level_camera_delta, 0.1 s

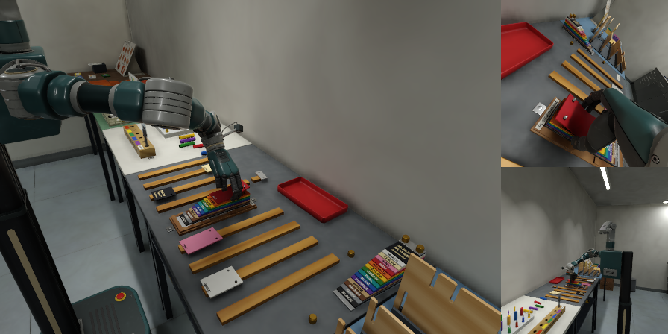R -64 532 823, 1 100 -1, 53 -2 -85, 55, tips 15 10 125, 24 80 126, 6 81 125, -10 40 64, -21 39 58. Base. Camera 598, 0 47 88, 100 0 0

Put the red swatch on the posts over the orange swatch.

R500501499500500500503t500499500i500501500m500502500r500500500l501500501
